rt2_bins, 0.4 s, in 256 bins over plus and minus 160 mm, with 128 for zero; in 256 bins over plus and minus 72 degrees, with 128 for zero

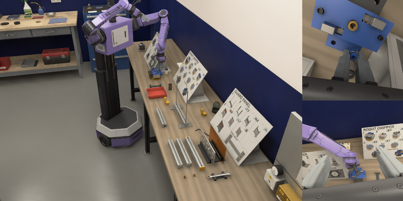R 389 48 560, 47 67 -57, 82 -57 0, 94. L 429 185 82, 0 0 -100, -89 45 0, 17. Base. Camera 1741 -1558 1138, -53 65 -54, 78 63 -2

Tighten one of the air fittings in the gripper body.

0 128 128 128 128 128 128 0 130 125 128 128 128 60 255 128 128 128
